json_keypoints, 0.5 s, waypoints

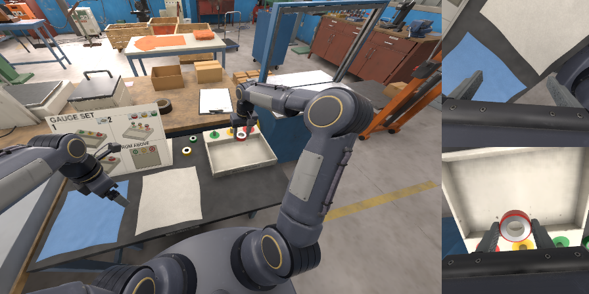R 521 -233 922, 0 0 -100, 0 100 0, 53. L 331 275 954, 0 0 -100, -76 -65 0, 110. Base. Camera 48 -18 1426, 63 -15 -76, -23 -97 0
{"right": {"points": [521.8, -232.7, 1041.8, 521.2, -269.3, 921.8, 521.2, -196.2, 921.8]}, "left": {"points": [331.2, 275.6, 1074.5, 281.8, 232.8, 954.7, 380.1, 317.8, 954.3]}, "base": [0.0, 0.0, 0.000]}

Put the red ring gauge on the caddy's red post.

{"right": {"points": [614.8, -309.1, 1039.4, 614.8, -341.0, 919.5, 614.8, -277.8, 919.4]}, "left": {"points": [331.4, 275.5, 1074.5, 281.9, 232.6, 954.8, 380.2, 317.6, 954.2]}, "base": [0.0, -0.1, 0.000]}
